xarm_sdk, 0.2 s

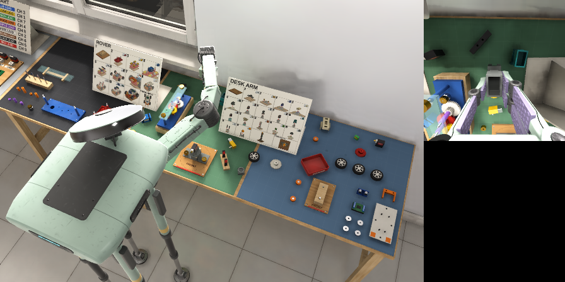R 855 -34 130, 0 0 -100, 1 -100 0, 27. Base. Camera -420 -670 1669, 51 26 -82, 41 -91 -3
arm.set_servo_cartesian([854.7, -34.5, 130.0, -179.9, -0.1, 0.6])
arm.set_gripper_position(192)
base.move(0.0, 0.0, 0.0)

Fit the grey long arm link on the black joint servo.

arm.set_servo_cartesian([850.4, -35.4, 180.7, -180.0, -0.1, 2.6])
arm.set_gripper_position(112)
base.move(0.0, -0.2, 0.0)
